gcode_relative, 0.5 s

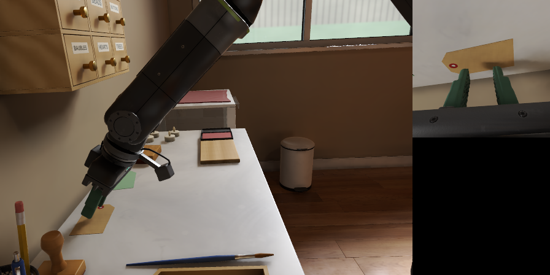R 630 393 32, 42 33 -84, -62 78 0, 31. Camera 127 565 316, 69 -65 -31, -70 -72 -5

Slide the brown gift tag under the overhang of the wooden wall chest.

G91 G1 X-72.5 Y-57.5 Z33.7 A-6.2 B7.5 C-0.4 S110.0
